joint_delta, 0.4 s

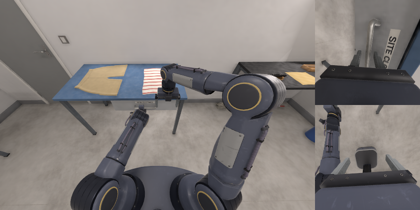R joints -27 33 -2 84 -18 72 32, 481 -62 446, 0 0 -100, 0 -100 0, 110. L joints -15 101 -45 52 6 -20 117, 765 148 77, 84 0 -55, 55 0 84, 38. Torso joints 563. Base. Camera 53 -1 930, 66 -1 -75, -1 -100 0

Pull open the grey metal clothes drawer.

L500500500500500501500465 B500500500
